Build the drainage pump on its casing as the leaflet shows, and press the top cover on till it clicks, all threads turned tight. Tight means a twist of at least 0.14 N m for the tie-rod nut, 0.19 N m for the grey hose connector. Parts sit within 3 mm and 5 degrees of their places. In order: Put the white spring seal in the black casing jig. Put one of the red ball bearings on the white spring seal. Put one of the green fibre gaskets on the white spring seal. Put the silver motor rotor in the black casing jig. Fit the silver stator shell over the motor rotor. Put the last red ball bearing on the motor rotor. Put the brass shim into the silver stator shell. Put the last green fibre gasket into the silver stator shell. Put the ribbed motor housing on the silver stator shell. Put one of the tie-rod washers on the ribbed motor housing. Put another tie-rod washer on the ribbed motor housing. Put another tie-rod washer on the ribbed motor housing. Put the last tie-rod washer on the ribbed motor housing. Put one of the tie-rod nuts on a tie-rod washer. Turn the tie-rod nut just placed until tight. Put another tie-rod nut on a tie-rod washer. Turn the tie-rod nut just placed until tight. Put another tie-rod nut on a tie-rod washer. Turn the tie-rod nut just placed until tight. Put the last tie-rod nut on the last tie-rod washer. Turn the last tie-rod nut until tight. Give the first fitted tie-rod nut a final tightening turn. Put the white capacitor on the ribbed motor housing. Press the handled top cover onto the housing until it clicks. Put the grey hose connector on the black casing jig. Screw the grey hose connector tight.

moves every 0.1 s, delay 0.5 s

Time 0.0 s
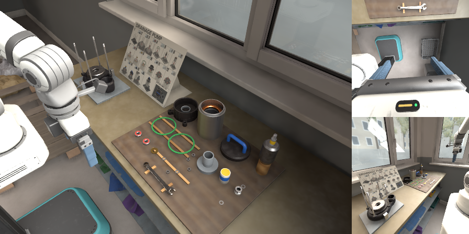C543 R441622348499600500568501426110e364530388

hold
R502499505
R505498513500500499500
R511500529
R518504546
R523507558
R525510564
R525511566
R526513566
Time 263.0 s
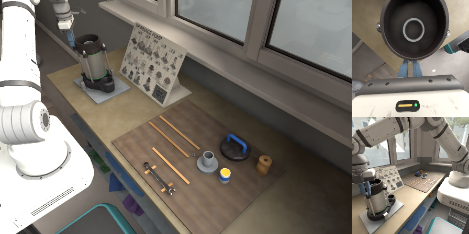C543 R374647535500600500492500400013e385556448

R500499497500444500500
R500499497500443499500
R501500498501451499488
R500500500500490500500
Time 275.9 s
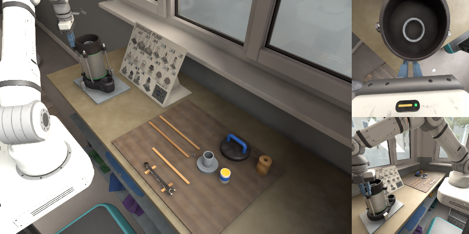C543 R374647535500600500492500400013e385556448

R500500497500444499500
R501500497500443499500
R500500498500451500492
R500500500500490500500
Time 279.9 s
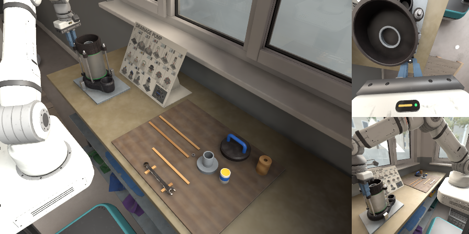C543 R374647536500600500449500414014e386557449

R499499501500532500500
R499499502500552500500
R500499502500556501496
R500499502500557501500
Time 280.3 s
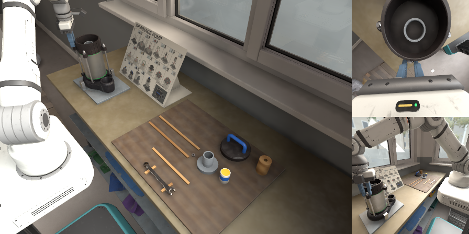C543 R374647535500600500535500406014e386556448

R500499502500549500510
R500499501500510500505
R499499499500468500500
R500500497500447500500
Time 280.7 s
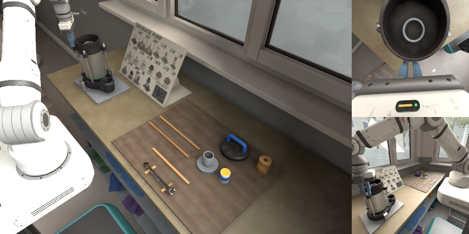C543 R374647535500600500502500400013e385556448

R500500497501443500500
R500500498501444499500
R500500498500448499500
R500500499500467500500
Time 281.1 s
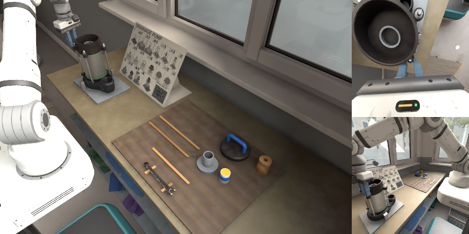C543 R374647536500600500449500414021e386557449

R501500500500488500500
hold
hold
R500499501500523500492
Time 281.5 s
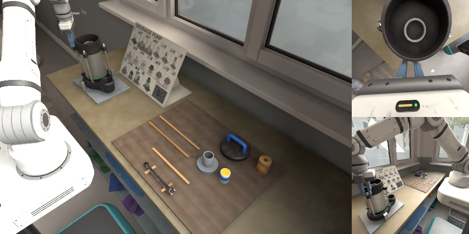C543 R374647535500600500526500404018e386556448

R500499502500546501500
R499500502500556501500
R500500502500556500500
R500500502500556500500
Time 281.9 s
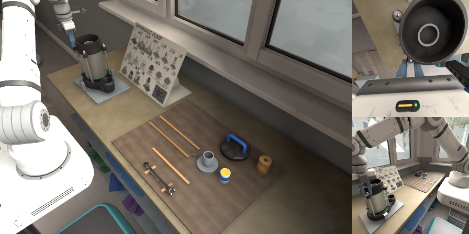C543 R374647535500600500553500415018e386556448

R500500502500549501505
R500500501500510501500
R499500499500468500500
R499500498500448499500
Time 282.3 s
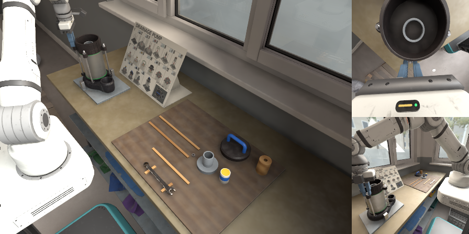C543 R374647535500600500492500400013e385556449

R500500497500444499500
R500500497500443500500
R501500498500451500491
R500499500500490500500
